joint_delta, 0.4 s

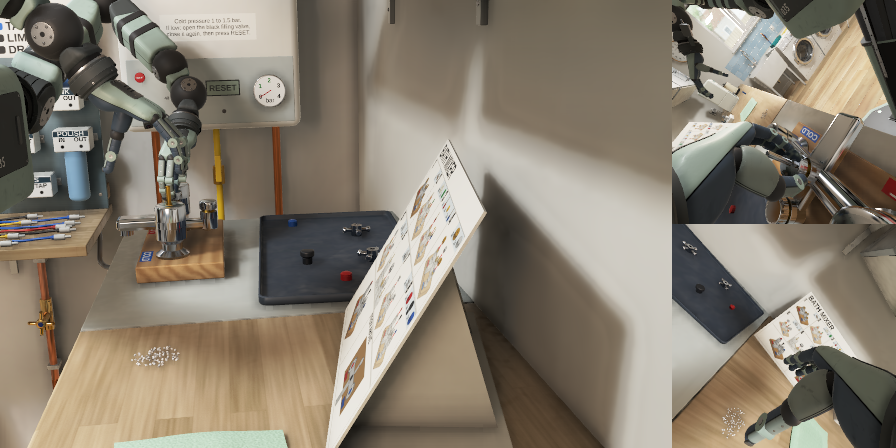R joints 157 51 60 137 73 -9 -8, 402 -210 248, 0 0 -100, 100 0 0, 81, tips 13 -10 103, 18 89 104, 3 90 105, -11 90 102. L joints 156 45 9 129 6 -37 -102, 347 174 128, -3 -7 -100, 4 100 -7, 30, tips 13 -18 104, 20 -60 106, 5 -61 105, -8 -34 56. Torso joints 766. Base. Camera 663 -1212 433, -1 97 -26, 100 0 -2

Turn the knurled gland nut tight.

R502501501502501499502500 L391290536358444221125483t500484497i499508498m500508498r500500497 B500500500
